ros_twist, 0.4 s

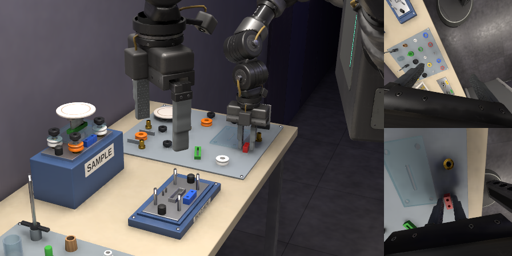R 330 -401 18, 0 0 -100, -98 18 0, 22. L 420 359 400, 0 0 -100, -61 79 0, 110. Camera 267 1093 728, 13 -90 -41, -99 -15 1

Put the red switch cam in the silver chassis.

right_twist: {linear: {x: 0.000, y: -0.001, z: -0.002}, angular: {x: 0.00, y: 0.00, z: 0.00}}
right_gripper: {position: 0.007}
left_twist: {linear: {x: 0.000, y: 0.000, z: 0.000}, angular: {x: 0.00, y: 0.00, z: 0.00}}
left_gripper: {position: 0.110}
